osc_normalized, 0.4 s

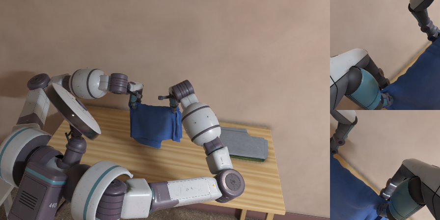R 793 -77 283, 25 11 -96, 78 56 27, 4, tips 23 38 154, 31 62 155, 7 63 155. L 717 103 280, 24 11 -96, -96 -13 -25, 3, tips 22 -39 153, 32 -62 155, 6 -63 155. Base. Camera -624 -811 1224, 75 42 -52, 51 -86 5

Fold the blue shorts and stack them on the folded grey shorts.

[0.054, 0.022, 0.125, 0.013, -0.045, 0.001, 1.00, 0.000, 0.000, 0.000, 0.000, 0.000, 0.000, 0.000, 0.000, 0.000, 0.050, 0.020, 0.125, 0.009, -0.042, 0.001, 1.00, 0.000, 0.000, 0.000, 0.000, 0.000, 0.000, 0.000, 0.000, 0.000, 0.000, 0.000, 0.000]
